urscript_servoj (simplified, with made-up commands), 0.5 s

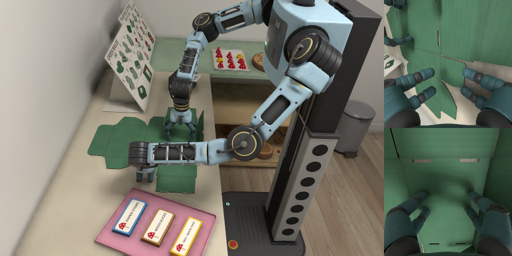R joints 67 17 -108 85 68 -65 -102, 405 -30 777, 0 0 -100, -100 3 0, 75, tips 19 -46 131, 19 46 131, -19 45 131, -19 -44 131. L joints 32 22 -31 55 74 -75 -91, 518 150 785, -1 -64 -77, 2 77 -64, 42, tips 19 30 114, 19 -29 113, -19 -28 113, -19 30 114. Torso joints 760. Base. Camera 403 959 1558, -3 -80 -60, -100 1 5
right: servoj([1.1737, 0.2945, -1.8864, 1.4831, 1.1948, -1.1269, -1.7800])
right: rq_move(84)
right: set_thumb([0.019, -0.046, 0.131])
right: set_index([0.019, 0.046, 0.131])
right: set_middle([-0.019, 0.045, 0.131])
right: set_ring([-0.019, -0.044, 0.131])
left: servoj([0.5662, 0.3793, -0.5349, 0.9513, 1.2964, -1.3103, -1.5922])
left: rq_move(158)
left: set_thumb([0.019, 0.030, 0.114])
left: set_index([0.019, -0.029, 0.113])
left: set_middle([-0.019, -0.028, 0.113])
left: set_ring([-0.019, 0.030, 0.114])
set_torso([0.760])
set_base([0.000, 0.000, 0.0000])

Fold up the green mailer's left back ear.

right: servoj([1.1577, 0.2844, -1.8938, 1.4583, 1.1882, -1.1099, -1.7872])
right: set_thumb([0.019, -0.045, 0.131])
right: set_index([0.019, 0.046, 0.132])
right: set_middle([-0.019, 0.042, 0.132])
right: set_ring([-0.019, -0.044, 0.132])
left: servoj([0.5512, 0.3878, -0.5435, 1.1344, 1.2757, -1.3468, -1.4250])
left: rq_move(162)
left: set_thumb([0.019, 0.028, 0.113])
left: set_middle([-0.019, -0.029, 0.113])
left: set_ring([-0.019, 0.028, 0.113])
set_torso([0.759])
set_base([0.000, 0.000, 0.0006])
